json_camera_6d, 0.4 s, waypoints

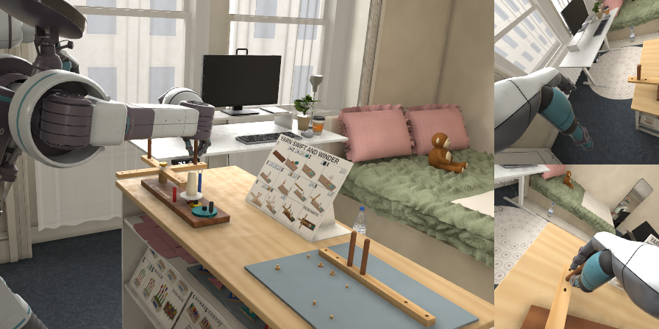R -218 -56 2218, -6 95 29, 89 -8 44, 13, tips 21 42 153, 34 75 155, 9 75 155. L -710 -302 2098, -6 95 29, -19 27 -94, 119, tips 21 14 152, 30 -130 154, 6 -130 154. Base. Camera 755, 7 -95 -29
{"right": {"position": [-0.218, -0.056, 2.218], "rotation": [-0.442, -0.292, 0.848, 0.895, -0.076, 0.440], "gripper": 0.013, "thumb": [0.021, 0.042, 0.153], "index": [0.034, 0.075, 0.155], "middle": [0.009, 0.075, 0.155]}, "left": {"position": [-0.710, -0.302, 2.098], "rotation": [0.980, 0.115, -0.161, -0.187, 0.275, -0.943], "gripper": 0.119, "thumb": [0.021, 0.014, 0.152], "index": [0.030, -0.130, 0.154], "middle": [0.006, -0.130, 0.154]}, "base": [0.000, 0.000, 0.000]}

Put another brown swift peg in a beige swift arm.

{"right": {"position": [-0.217, -0.073, 2.213], "rotation": [-0.435, -0.288, 0.853, 0.898, -0.074, 0.433], "gripper": 0.016, "thumb": [0.021, 0.040, 0.153], "index": [0.034, 0.077, 0.155], "middle": [0.009, 0.076, 0.155]}, "left": {"position": [-0.710, -0.302, 2.098], "rotation": [0.980, 0.117, -0.158, -0.185, 0.274, -0.944], "gripper": 0.119, "thumb": [0.021, 0.014, 0.152], "index": [0.030, -0.130, 0.154], "middle": [0.006, -0.130, 0.154]}, "base": [0.000, 0.000, -0.001]}
